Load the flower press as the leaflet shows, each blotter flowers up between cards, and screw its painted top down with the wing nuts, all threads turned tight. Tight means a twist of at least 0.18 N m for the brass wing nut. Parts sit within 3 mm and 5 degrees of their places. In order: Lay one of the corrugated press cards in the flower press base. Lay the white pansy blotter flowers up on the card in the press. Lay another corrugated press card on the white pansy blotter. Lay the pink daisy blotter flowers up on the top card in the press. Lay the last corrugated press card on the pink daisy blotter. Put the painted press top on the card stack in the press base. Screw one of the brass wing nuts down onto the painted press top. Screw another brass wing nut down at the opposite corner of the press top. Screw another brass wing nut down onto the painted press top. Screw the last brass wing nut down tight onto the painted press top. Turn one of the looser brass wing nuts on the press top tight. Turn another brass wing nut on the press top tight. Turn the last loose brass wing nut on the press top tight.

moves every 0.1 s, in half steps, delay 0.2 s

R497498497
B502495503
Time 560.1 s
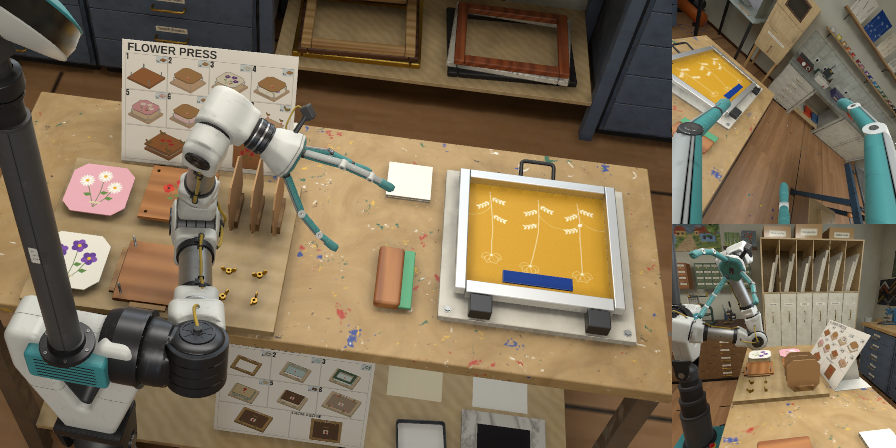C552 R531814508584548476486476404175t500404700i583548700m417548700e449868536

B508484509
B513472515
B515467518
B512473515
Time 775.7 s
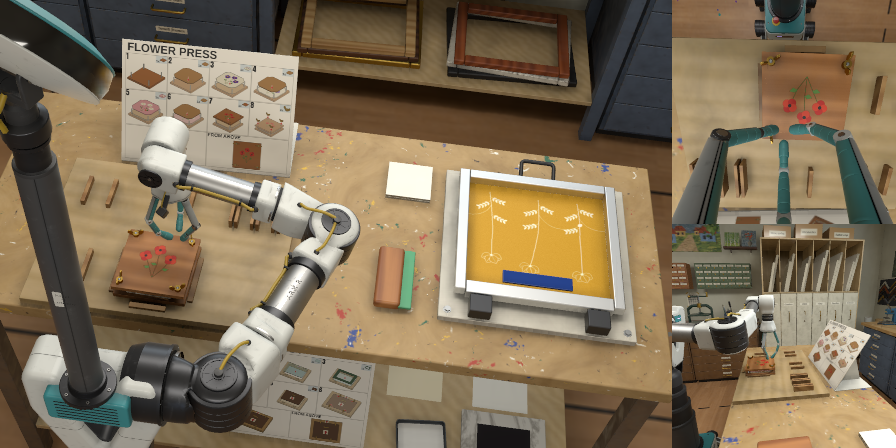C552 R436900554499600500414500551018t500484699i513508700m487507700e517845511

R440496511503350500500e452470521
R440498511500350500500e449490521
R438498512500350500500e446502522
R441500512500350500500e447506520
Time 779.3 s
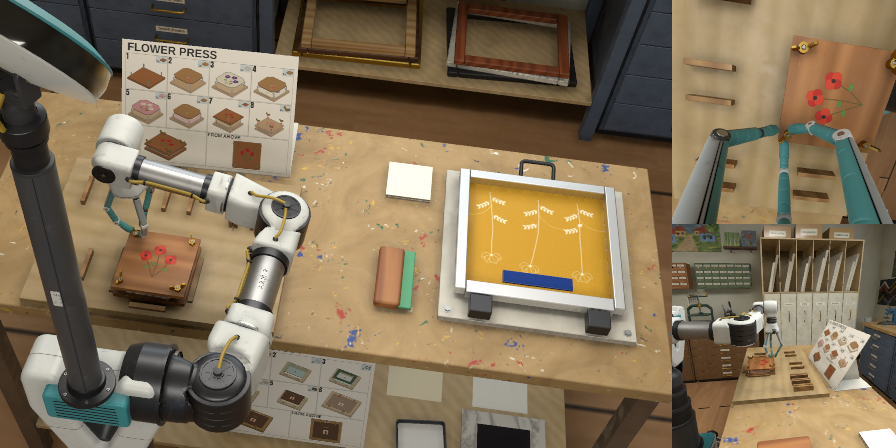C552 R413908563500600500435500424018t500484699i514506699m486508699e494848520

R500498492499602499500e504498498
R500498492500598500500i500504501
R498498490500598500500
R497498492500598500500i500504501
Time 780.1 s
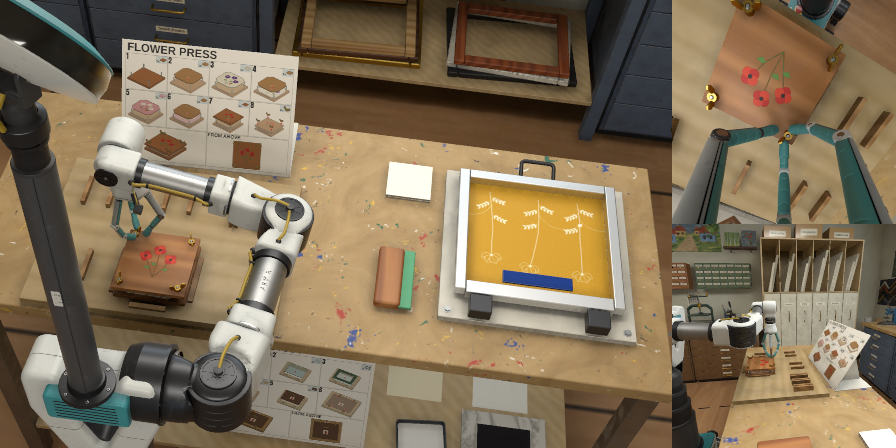C552 R414908561499600500403500524019t500484699i513507700m486508699e495849520

R493498493500598500500i500504500m501498499
R493498493500598500500
R491498495500598500500m501498500
R491498495500598500500
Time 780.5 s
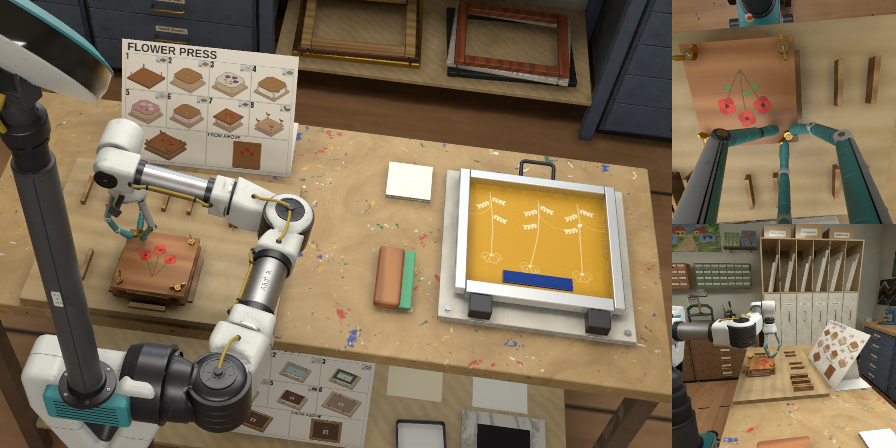C552 R413908560499600500431500572019t500484699i514508699m486509699e496849520

R493498496500598500500m502498500e497502500
R491498498500598500500e497500500
R491498498500598500500i499505501m503496499e493500502
R493498499500592500500m503495499e493504502
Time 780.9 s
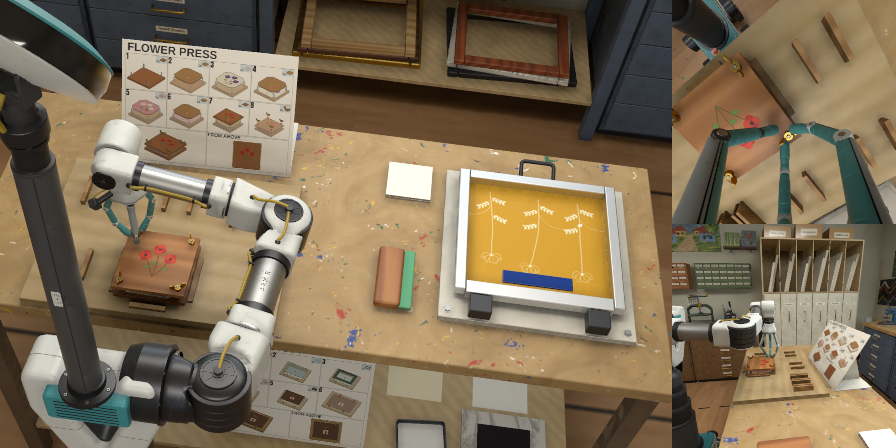C552 R412908559499600500480500598020t500484699i514507699m485510700e495850520

R494498500500566500500m503492498
R497498500500538500500i497510501m503489498
Ri498512500m504487497
Ri498514501m505486497
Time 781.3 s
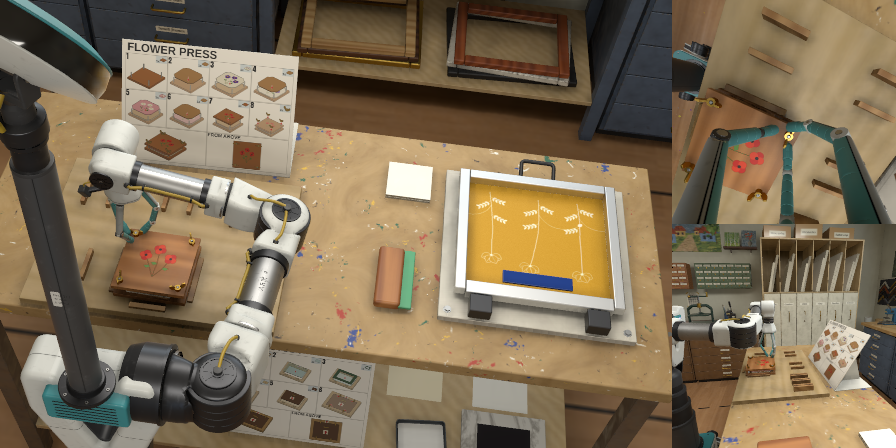C552 R411908559500600500526500597022t500484699i514501699m485516701e494850520

Ri498515501m505484496
Ri498516501m505483496
Ri498517501m506482496
Ri498518501m506480496
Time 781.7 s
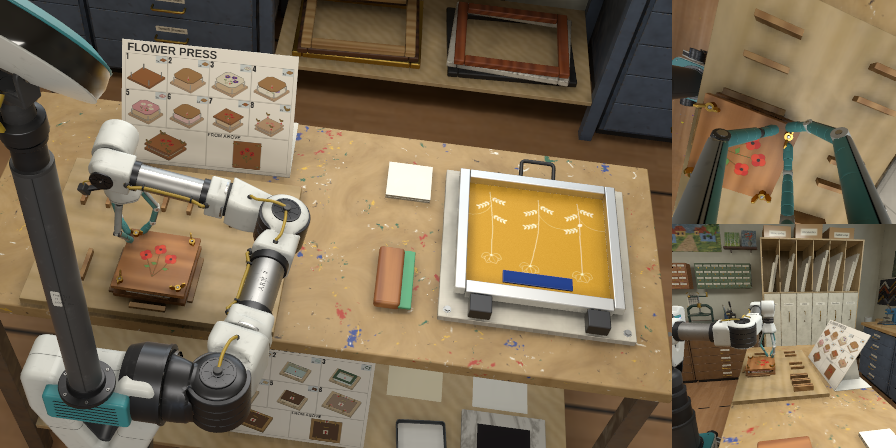C552 R411908559500600500529500596022t500484699i514501699m485516700e494850520

R500498497i498519501m506479495
Ri497520501m506478495
Ri497521501m506477495
Ri496522501m506476494
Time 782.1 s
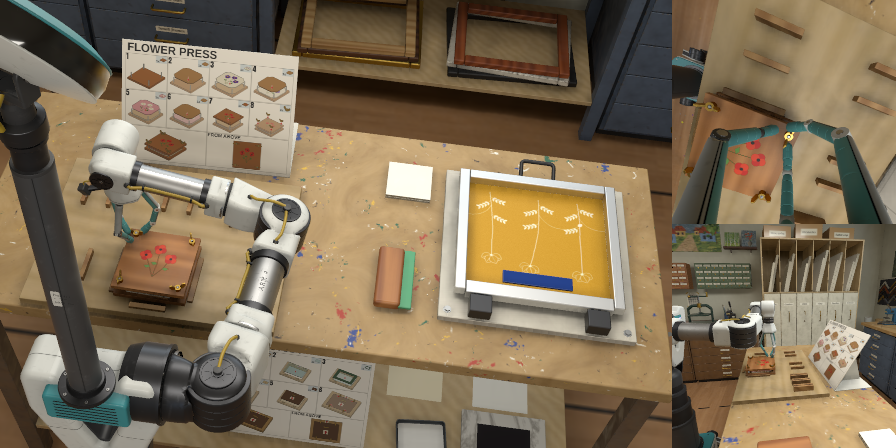C552 R412908559500600500529500596022t500484699i515502699m486515700e494850520

Ri496522501m506475494
Ri496523501m507474494
Ri495523501m507474494
R500498497500500500500m508473493
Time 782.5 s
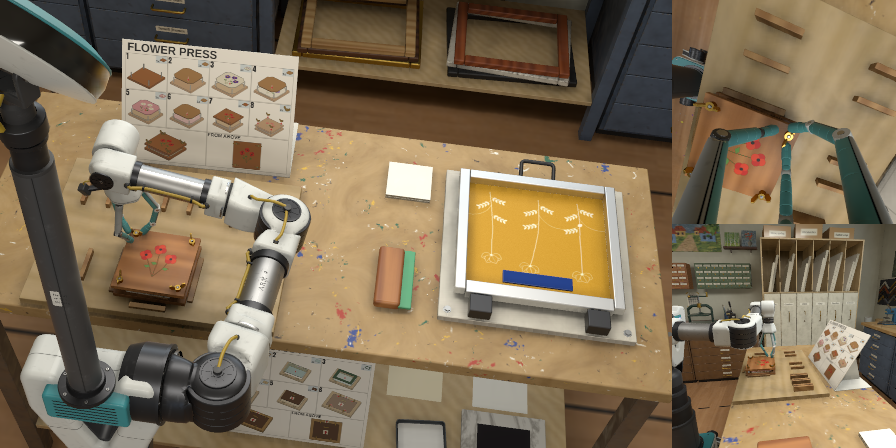C552 R412908559499600500528500596021t500484699i515505699m485513700e494850520

R501498499500476500500i495522500
R503498497500442500500i494522500m508473492
R504498498500416500500i494522500m509473492
R505498497499402499500
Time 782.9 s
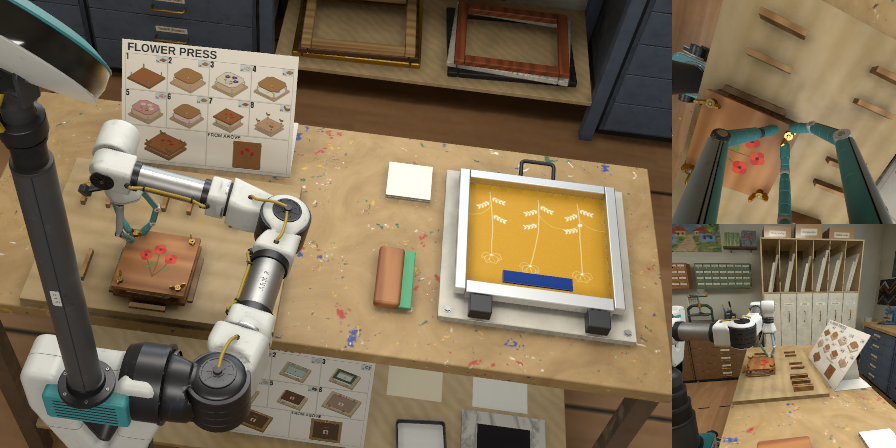C552 R412908559499600501521500598021t500484699i515507700m485510700e494850520

R506498500499398499500e507492498
R506496500500400500500m510479493
R503492500500418500500i497514500m510482493
R500486500500442500500i496512499m511488494
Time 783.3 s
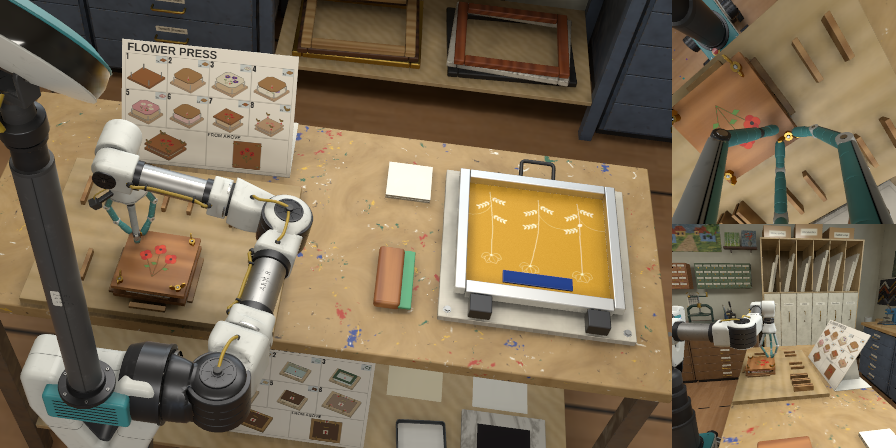C552 R413908559500600500466500594021t500484699i512515700m484500699e495850520

R499478501501462499500i496505499m499511503
R497470500501470499500i496500499m496518505
R500464500500456500500i497495499m495517504
R500464500500432500500i501489500m496510502
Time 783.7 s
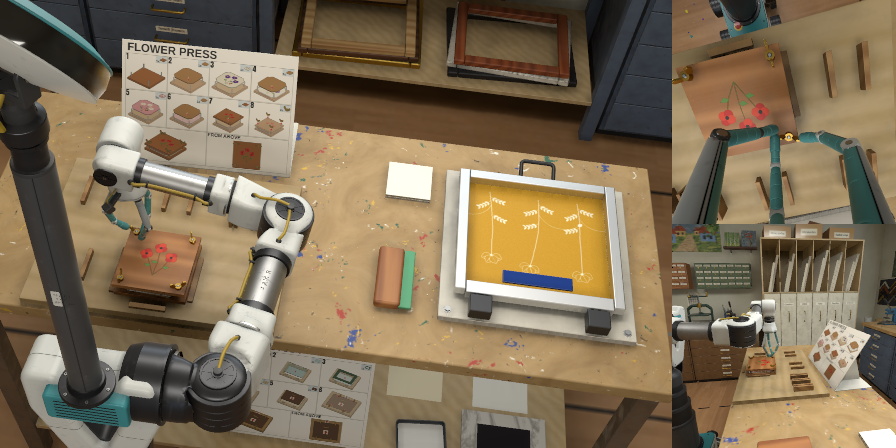C552 R414906560500600500436500577025t500484699i509528700m491493696e496848520

R500472494500404500500i504487500
R495480482500382500500i505487500e503468500
R489488464500370500500i504491500e507462498
R484490446500366500500e511470497
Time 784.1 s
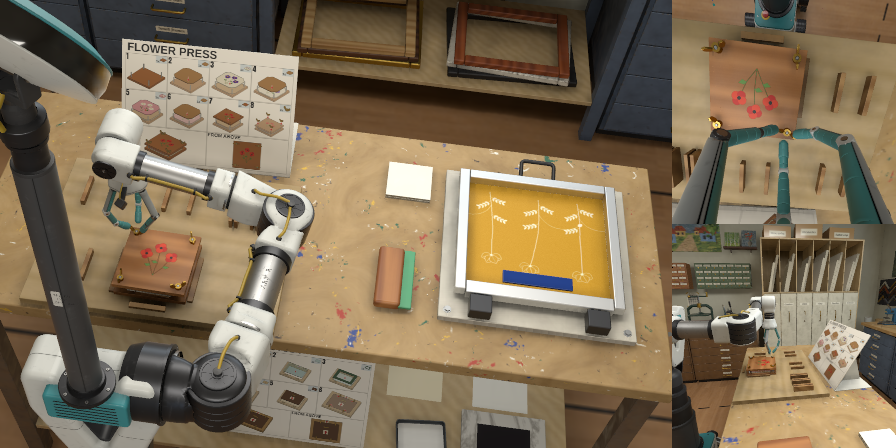C552 R414901559499600500411500546020t500484699i511514699m486507699e495846520

R480494429500364500500e511490497
R478496416500364500500
R476498409500364500500
R475500405500364500500
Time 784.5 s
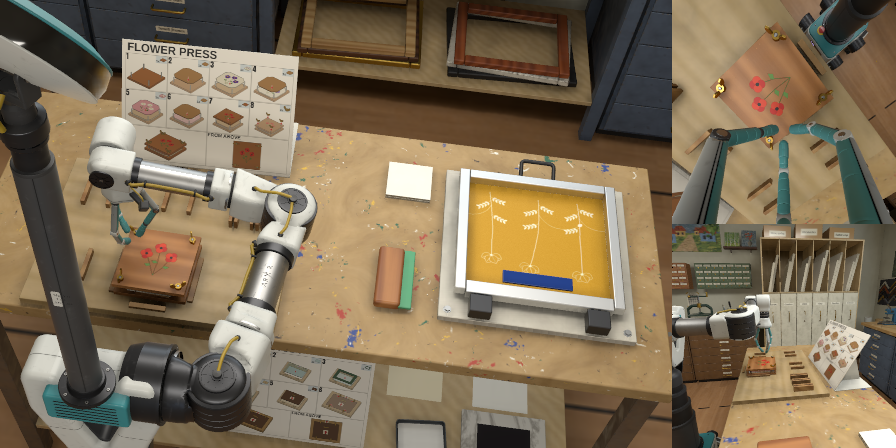C552 R412900551499600500404499471019t500484699i514508699m486507699e497841520

R475500411500364500500
R477500418499364499500e493494502
R481502435499364499500e497474500
R487504451499366499500e501476499
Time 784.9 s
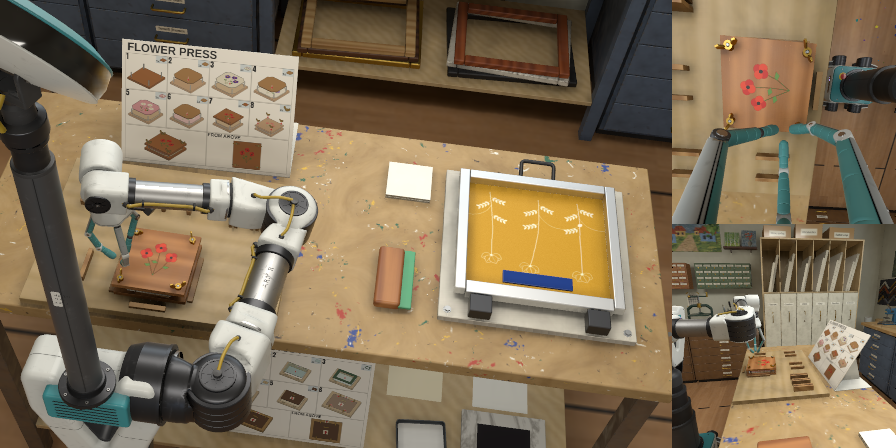C552 R408900536500600500452500412019t500484699i514508699m486507699e497843520

R493502469500398500500
R495502485500440500500
hold
hold
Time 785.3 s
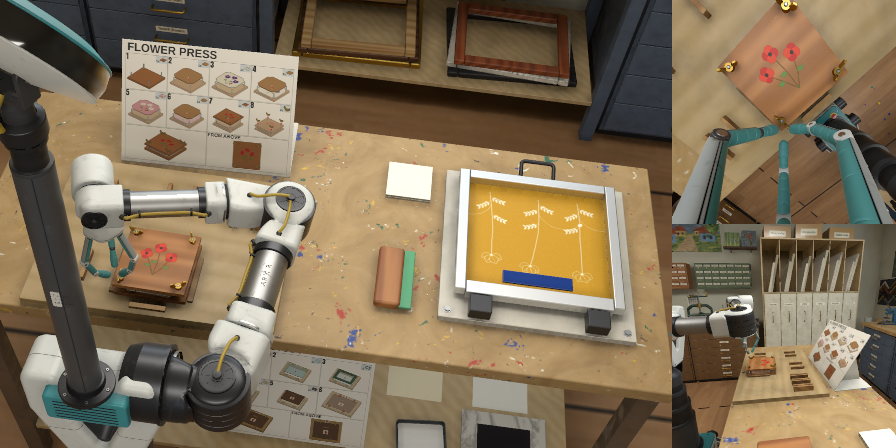C552 R406901528500600500519500402019t500484699i514508699m486507699e496839520

R497498497
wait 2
R499510504
R500524508500498500500
R500532508
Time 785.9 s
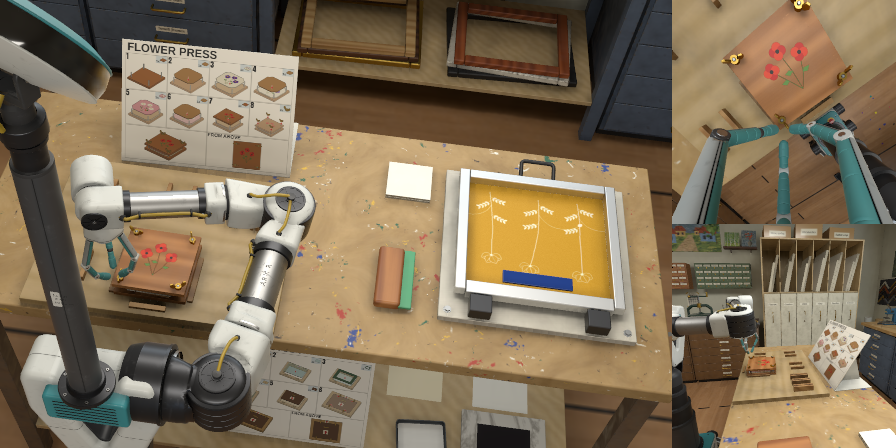C552 R406901528500600500525500403019t500484699i514508699m486507699e496839520

R500532503
R499526499
R499522499500506500500
R497514500500542500500
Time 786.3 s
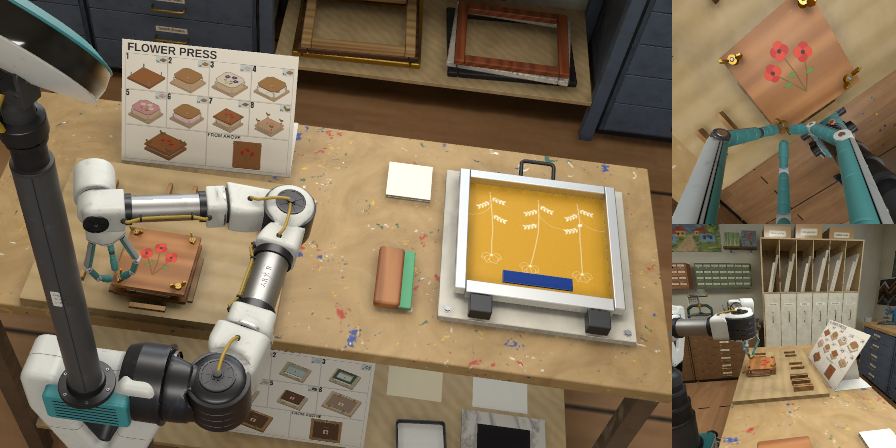C552 R406905529500600500525500403019t500484699i514508699m486507699e497842520

R495506503500582500500
R493500505501614499500
R495498506501626499500
R498498509500630500500e503492500
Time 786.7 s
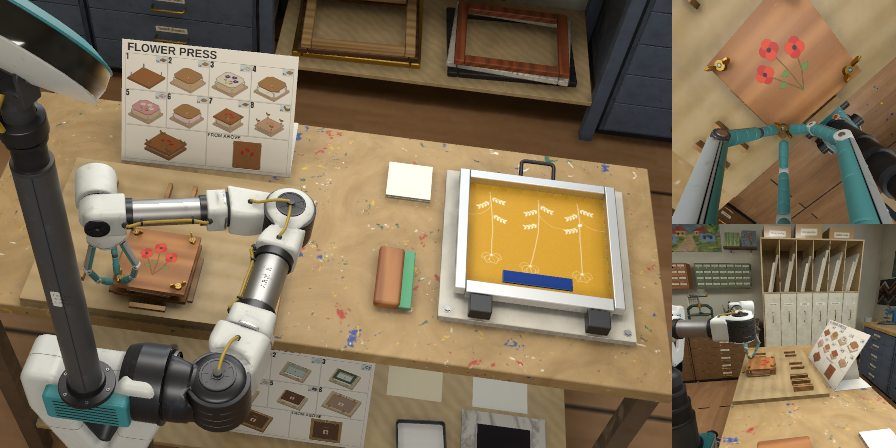C552 R406908530500600499507499400019t500484699i514508699m486507699e497844520

R500498508500632500500i498500500e507490498
R502498507500632500500i497500500
R503498505500632500500t500500501
R504498504500632500500t500499501i495500499
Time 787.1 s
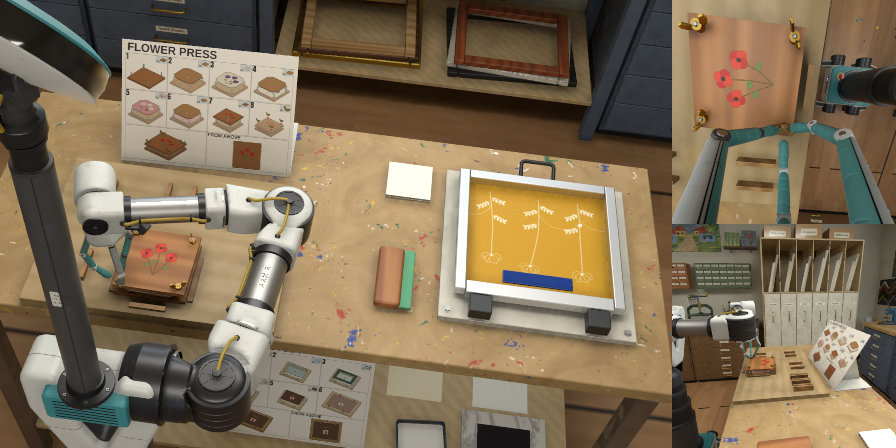C552 R405908531500600500439499421020t500485699i516508700m486507699e496843520

R506498502500630500500i494500499
R504500501500622500500i494500498
R506500500500610500500i493500498e507492498
R504498498500604500500i493500498
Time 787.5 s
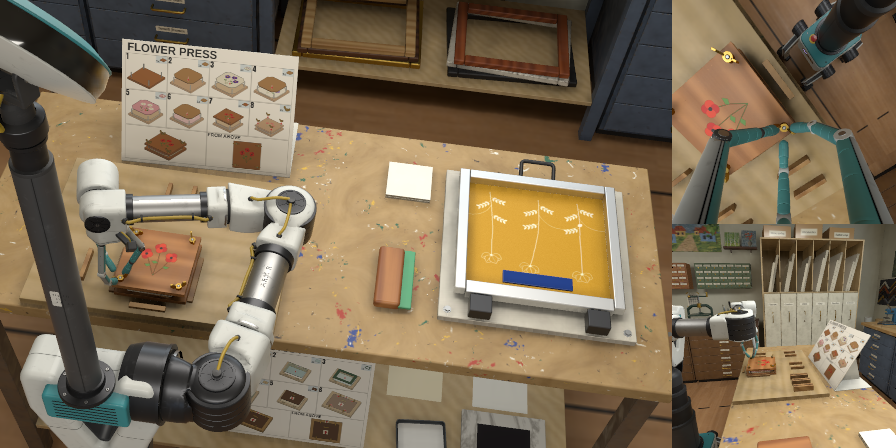C552 R407908532499600500400499493020t500485700i516508700m486507699e498842519

R504498498500600500500i492500498
R503498497500598500500
R504498496500598500500i491500498
R502498494500598500500t500498500
